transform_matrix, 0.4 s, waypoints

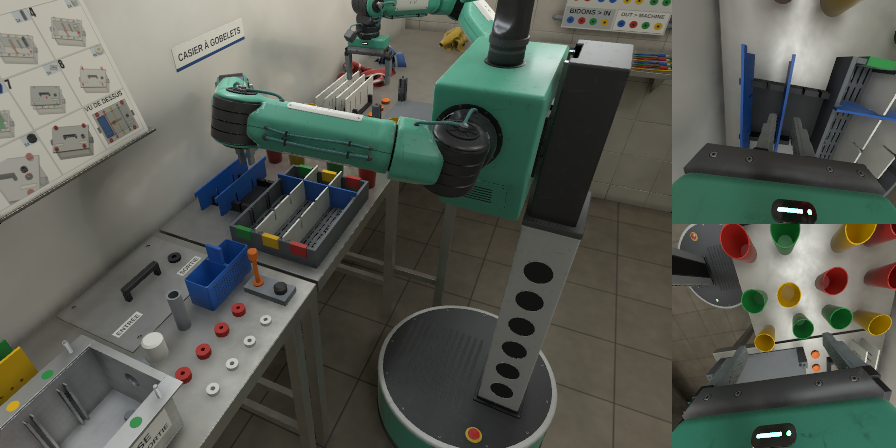R 475 -241 1108, -1 0 -100, 100 5 -1, 110. L 691 108 961, -2 0 -100, -100 -4 2, 22. Base. Camera -105 993 1618, 40 -68 -61, -88 -48 -4
right matrix: -0.052 0.999 -0.005 0.475 0.999 0.052 0.000 -0.241 0.001 -0.005 -1.000 1.108; gripper: 0.110
left matrix: 0.038 -0.999 -0.015 0.691 -0.999 -0.038 0.002 0.108 -0.003 0.015 -1.000 0.961; gripper: 0.022
base: 0.000 0.000 0.000

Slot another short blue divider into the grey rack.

right matrix: -0.052 0.999 -0.005 0.475 0.999 0.052 0.001 -0.241 0.001 -0.005 -1.000 1.108
left matrix: 0.044 -0.999 -0.002 0.691 -0.999 -0.044 0.001 0.124 -0.001 0.002 -1.000 0.923
